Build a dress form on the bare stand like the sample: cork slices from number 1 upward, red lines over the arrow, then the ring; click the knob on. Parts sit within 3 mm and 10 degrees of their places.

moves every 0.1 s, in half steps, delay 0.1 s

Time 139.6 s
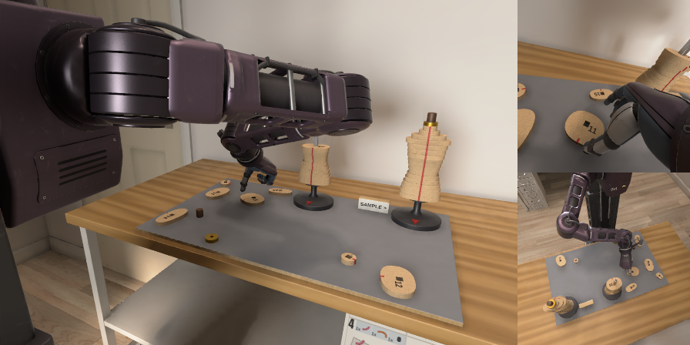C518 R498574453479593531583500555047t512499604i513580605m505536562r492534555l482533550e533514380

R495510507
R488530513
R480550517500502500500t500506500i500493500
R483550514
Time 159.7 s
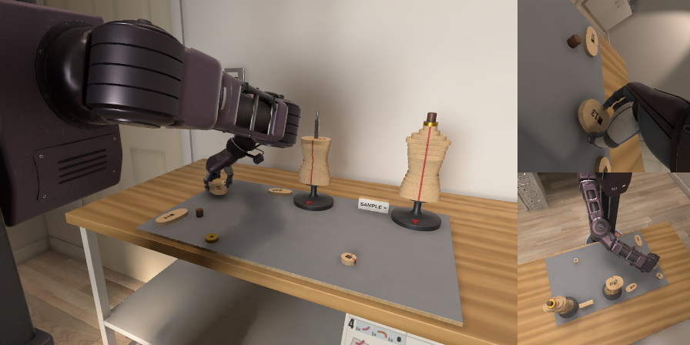C518 R469581468486594532408500462029t512511605i513567605m505537553r492535547l482535543e506524403

R499516498500490500500t500498500i500502500
Rt500496500i500504500
Rt500492500i501509500m500499502r500500501l500500501
Ri500508500m500500505r500498503l501498502
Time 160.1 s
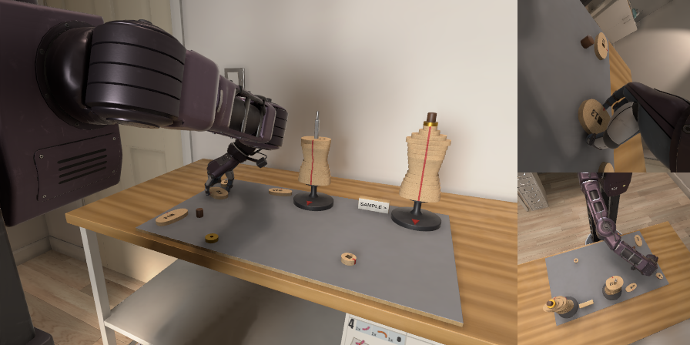C518 R469584468483594530412499453033t513508605i512570605m505537553r492535547l482535543e501526405

Ri500504500m500499507r500499505l500499504
Rt500499500m500500505r500499503l500499503
Rm500500504r500500502
R499492498499502498500m500500503r500500502l500500501
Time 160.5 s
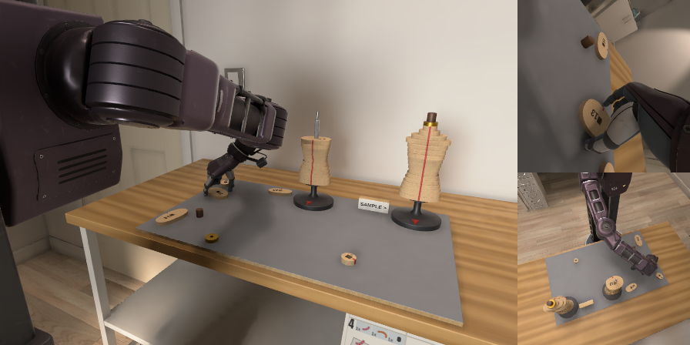C518 R470584468483594530412499453042t513502605i513577605m505536560r492534551l482533546e502526405

R497480497499508498500m500500502l500500501
R497470497497520497500r500500502l500500501e538478486
R496464495495538497500r500500502l500500501
R496468493492554496500l500500501
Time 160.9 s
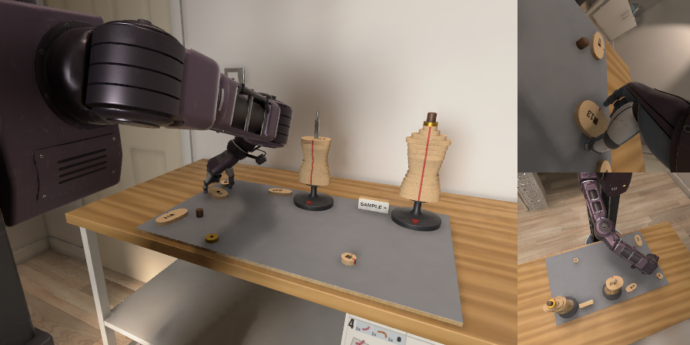C518 R470580468487594530408500461042t513502605i513577605m505536562r492534554l482533548e508522403

R496474493489562499500l501500502
R498480494487564500500r500500501
R497484497486566502500e533470483
R497486497486566502500e528462487
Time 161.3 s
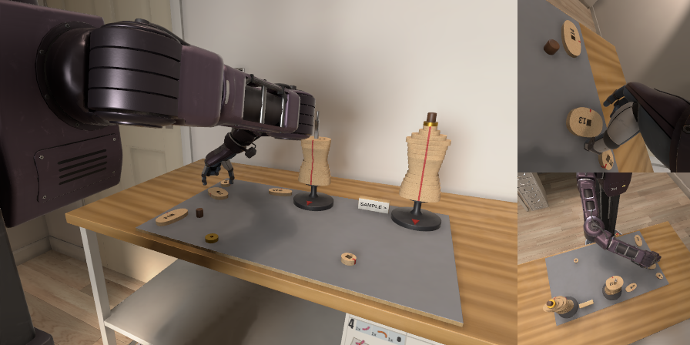C518 R470576467499596527400500495042t513502605i513577605m505536562r492534555l482533549e515520399

R497488497487564503500
R500490497487560503500t500502500i500497500
R500490497487558506500t500507500i500493500m500500499r500500499l500500499
R502490499488558507500t500502500i500498500m500500501r499500500l500500501
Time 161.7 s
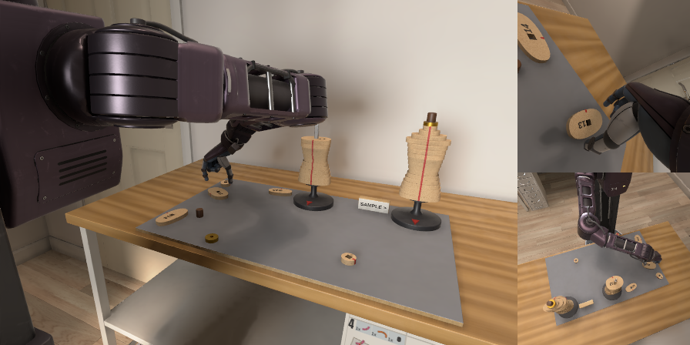C518 R471574466507599515409500541040t513503605i513575605m505536562r492534555l482533550e520511397

R500492500488556507500i500501500m500500501l500500501e504460499
R500492500489552509500t500498500e500458503
R500492500489550509500e497466505
R502494499492548509500r501500500e500474503
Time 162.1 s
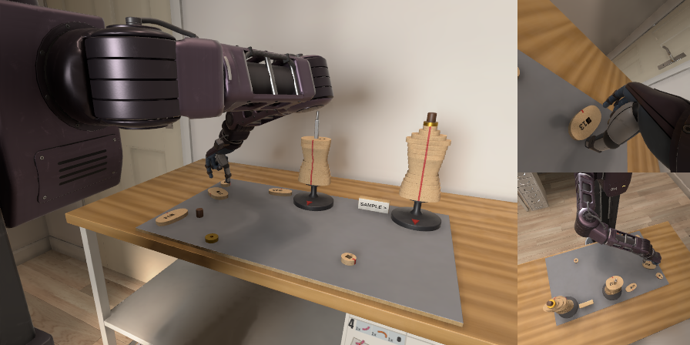C518 R471573466506600506426500567038t513505605i513574605m505536563r491534556l482533550e520505397

R502496499492548509500
R503494500493548511500
R502496499493548511500
R502496499495550512500
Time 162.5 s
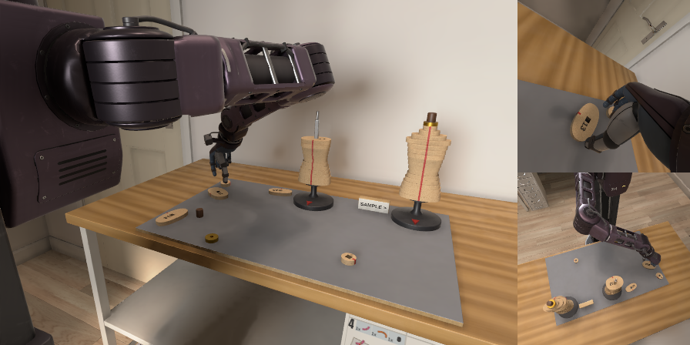C518 R472572466499600499454500589039t513504605i513574605m505536563r492534556l482533550e520501397

R500496497496556514500
R500496497497562515500
R502496496499566517500
R503498497500570518500e503526495
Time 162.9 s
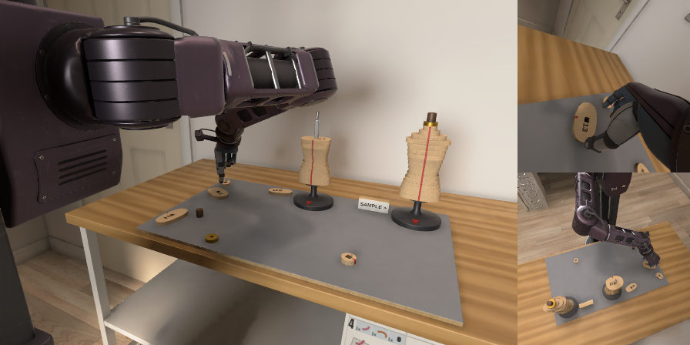C518 R472571466490599499490500599039t513504605i513574605m505536563r492534556l482533550e522506395

R502498496503570519500
R499500493504572517500
R498500491506572516500
R498500491509574516500e486528509
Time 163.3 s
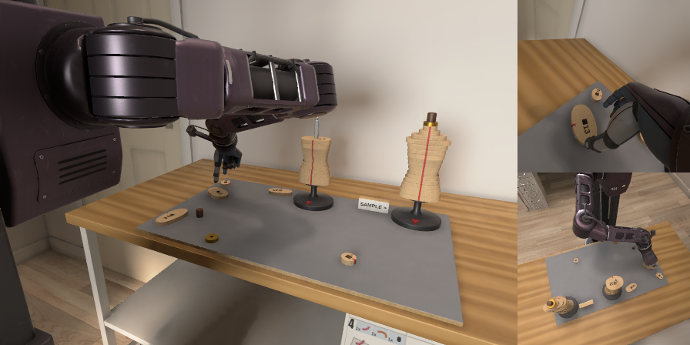C518 R473571465479597508536500593039t513504605i513574605m505536563r492534556l482533550e521511395

R496502493510572515500e479514518
R495506494510566512500e472496526
R493510495511558509500e466488531
R493512498508542506500e471482527
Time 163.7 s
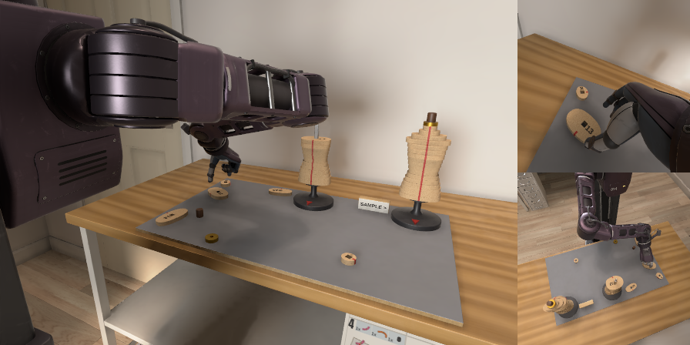C518 R472571464477594524573500568039t513504605i513574605m505536563r492534556l482533550e517512399

R494514500505526503500e476492521
R497510503501514502500e485494513
hold
hold
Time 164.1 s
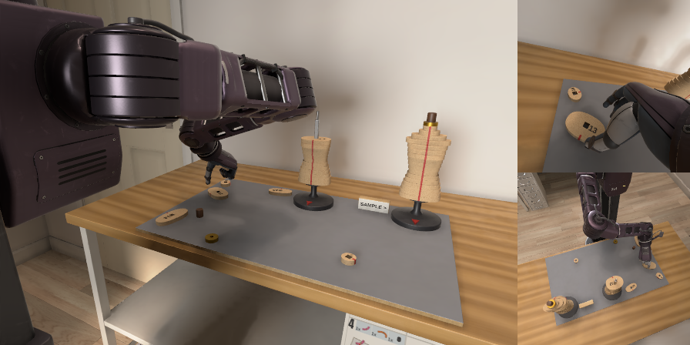C518 R472574465479593531584501554039t513504605i513574605m505536563r492534556l482533550e513511402

hold
R497502500502498499500
R495506504e491492508
R489528512502500499500e477496516
R484546519500502500500t500504500i500495500e466514521
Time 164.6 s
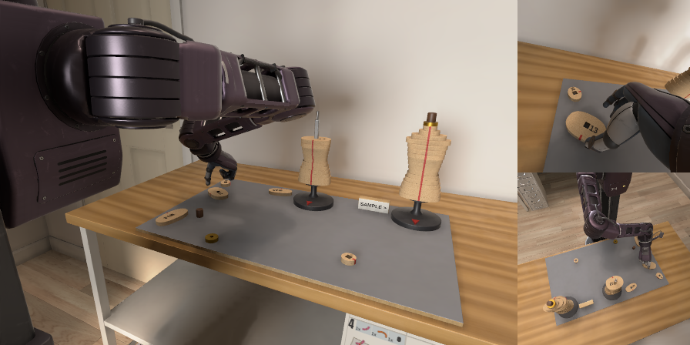C518 R472575465479593532584500555039t513504605i513574605m505536563r492534556l482533550e512510403

R486552514
R492542506500502500500t500504500
R497524500t500503500i500495500
Rt500503500i500495500
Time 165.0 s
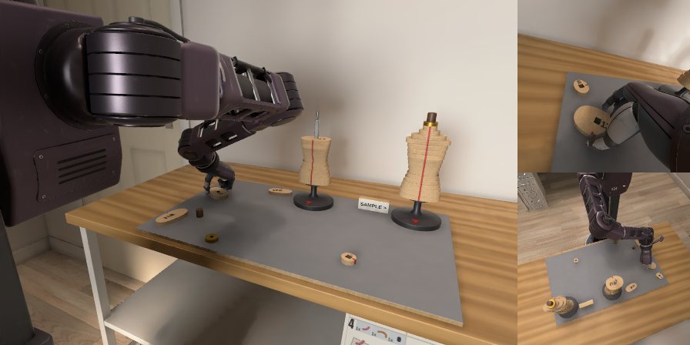C518 R470584468480593531584500554032t513508605i513570605m505536563r492534556l482533550e508515405

Rt500503500i500495500
Ri500497500m500500499l500500499
Rt500508499i501492499m500500498r500500498l500500498
R500490500t501514498i502487498m500500497
R502474499i501487498m500500497r500500497l501500498
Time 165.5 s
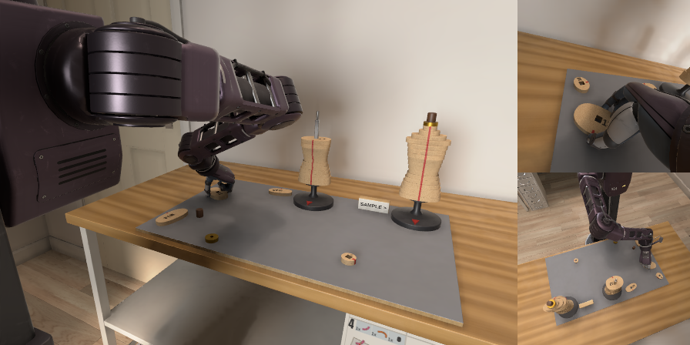C518 R470584468480593532584500554029t513510604i513567605m505536561r492534554l482533549e508515405

R516446497499496498500t501515499i501485498m500500497l501500498
R537416495497490497500m500500497r500500498e544434478
R559394492497484497500r500500498l500500498e563414463
R573386491496482498500t501515498m500500497r500500498l500500498e567408446
